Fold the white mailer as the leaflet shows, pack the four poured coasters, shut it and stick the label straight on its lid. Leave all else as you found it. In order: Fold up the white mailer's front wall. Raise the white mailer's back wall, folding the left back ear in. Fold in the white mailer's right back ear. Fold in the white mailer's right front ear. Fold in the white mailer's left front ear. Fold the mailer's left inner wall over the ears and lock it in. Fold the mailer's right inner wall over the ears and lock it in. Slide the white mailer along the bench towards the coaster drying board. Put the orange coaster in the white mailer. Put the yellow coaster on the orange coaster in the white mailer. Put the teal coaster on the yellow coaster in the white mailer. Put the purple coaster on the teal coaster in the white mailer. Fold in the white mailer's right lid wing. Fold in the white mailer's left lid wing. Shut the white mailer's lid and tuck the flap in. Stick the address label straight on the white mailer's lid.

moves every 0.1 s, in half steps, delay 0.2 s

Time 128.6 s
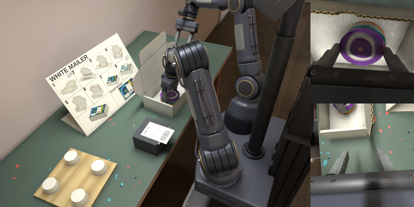C543 R515683543468581451416500554057e575617509 L498713485487599508445500416092e515615414

R438502488
R450500458
R489492450499500503500
R525488461497500504500
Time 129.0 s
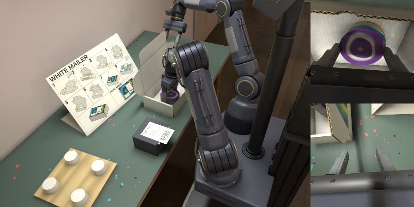C543 R500684547468581450416500555057e565622514 L498713485487599508445500416092e515615413

R538490464494502505500
R531494454490500507500
R518496442483500511500
R508496434478500513500
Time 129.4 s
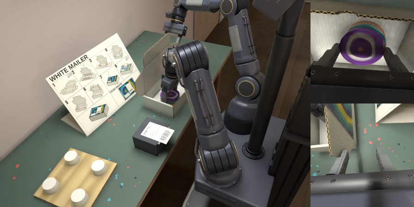C543 R502683538466579449417500555057e570618509 L498713485487599508445500416092e515615413

R494498434474500515500
R482498435473500518486
R473498444475500517500
R470498452478500515467
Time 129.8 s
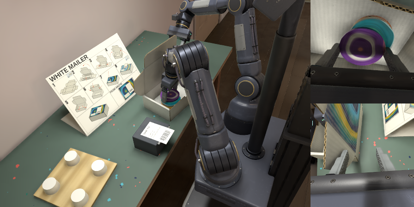C543 R504683526459567438417500555057e576616507 L498713485487599508445499416092e515615414

R469498464485500510500
R472500474490500507469
R475502486
R479504493
